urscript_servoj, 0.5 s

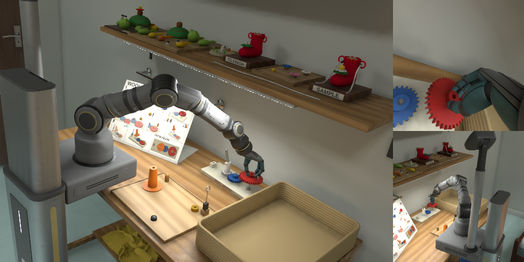R joints 58 57 29 76 -60 22 45, 528 -370 92, 0 1 -100, 74 -67 -1, 16, tips 13 25 104, 20 54 106, 5 53 104. Torso joints 576. Base. Camera -587 -1003 811, 70 59 -41, 67 -73 10
servoj([1.0061, 0.9864, 0.4980, 1.3292, -1.0474, 0.3894, 0.7767])
rq_move(205)
set_thumb([0.013, 0.025, 0.104])
set_index([0.020, 0.054, 0.106])
set_middle([0.005, 0.053, 0.104])
set_torso([0.576])
set_base([0.000, 0.000, 0.0000])

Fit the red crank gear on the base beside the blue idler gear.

servoj([0.9879, 0.9611, 0.4382, 1.3852, -1.0835, 0.2984, 0.8612])
rq_move(251)
set_thumb([0.015, 0.037, 0.101])
set_index([0.019, 0.046, 0.103])
set_middle([0.005, 0.049, 0.103])
